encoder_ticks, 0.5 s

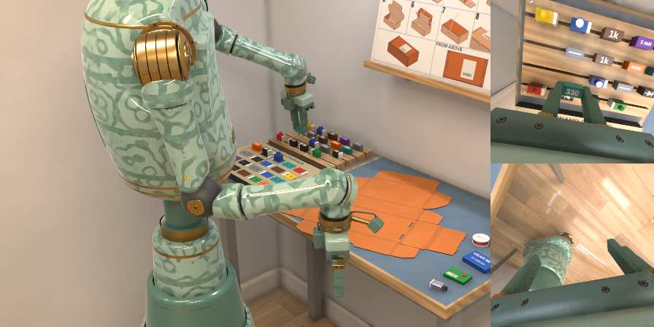R joints 6 -2 14 100 130 130 119, 362 -308 58, 0 0 -100, 0 -100 0, 110. L joints -1 64 -21 87 80 -74 66, 329 527 57, 8 6 -100, 61 -79 0, 31. Torso joints 478. Base. Camera 248 -1554 927, -5 90 -43, 100 2 -7
2117,2030,2203,3187,3530,3530,3399,110,2034,2779,1813,3035,2954,1210,2800,31,478,0,0,2048

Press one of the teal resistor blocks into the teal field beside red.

2117,2029,2203,3187,3530,3530,3399,110,1978,2759,1770,3265,2838,1136,3073,1,478,0,0,2048
